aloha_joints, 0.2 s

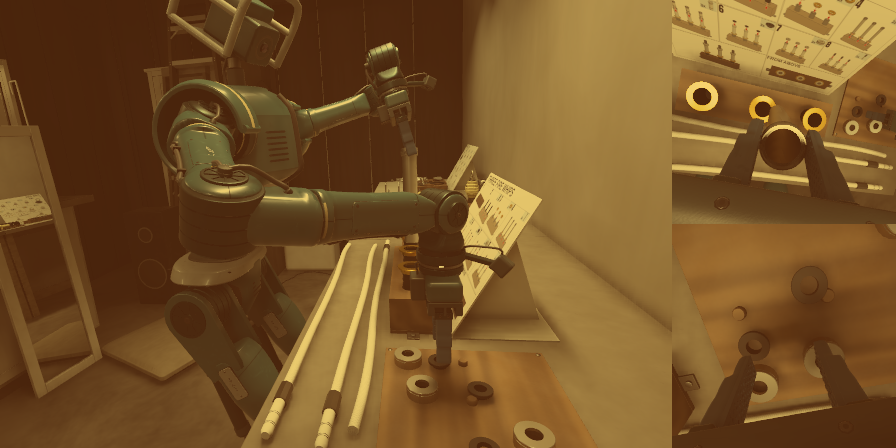R joints 57 60 -70 100 -108 83 38, 444 -314 63, 0 1 -100, 1 -100 -1, 54. L joints 105 26 -80 111 -86 91 88, 410 23 340, 26 -15 -95, 0 -99 15, 38. Torso joints 416. Base. Camera 394 -874 388, -18 96 -23, 98 16 -7
[1.827, 0.453, -1.396, 1.941, -1.506, 1.585, 1.537, 0.34, 0.986, 1.040, -1.229, 1.744, -1.877, 1.442, 0.662, 0.49, 0.416, 0.000, 0.000, 0.000]

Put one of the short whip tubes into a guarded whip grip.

[1.836, 0.315, -1.400, 1.914, -1.522, 1.565, 1.650, 0.25, 0.986, 1.040, -1.229, 1.744, -1.876, 1.441, 0.662, 0.49, 0.416, 0.000, 0.000, 0.000]
